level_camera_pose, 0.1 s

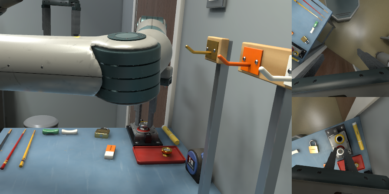R 17 281 771, 0 100 0, 96 0 -28, 26. L -288 92 992, 0 100 0, -84 0 55, 128. Camera 340, 2 26 97, 100 -8 0
R504570443500600500596500472026 L428523498500600500416500555128

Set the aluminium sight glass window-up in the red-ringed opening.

R504571443500600500561500421000
